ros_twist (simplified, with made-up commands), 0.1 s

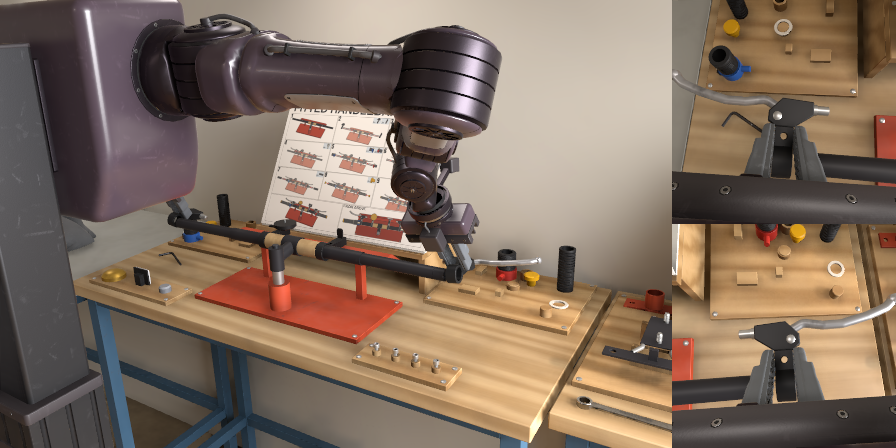R 453 -385 130, 51 -12 -85, 0 -99 14, 18. L 458 289 130, 52 12 -85, -1 -99 -14, 18. Base. Camera -479 -784 545, 78 54 -32, 55 -83 -5

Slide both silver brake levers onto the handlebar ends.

right_twist: {linear: {x: 0.000, y: 0.024, z: -0.003}, angular: {x: 0.00, y: 0.00, z: 0.00}}
right_gripper: {position: 0.000}
left_twist: {linear: {x: -0.004, y: -0.020, z: 0.000}, angular: {x: 0.00, y: 0.00, z: 0.00}}
left_gripper: {position: 0.000}
cmd_vel: {linear: {x: 0.000, y: 0.000}, angular: {z: 0.00}}
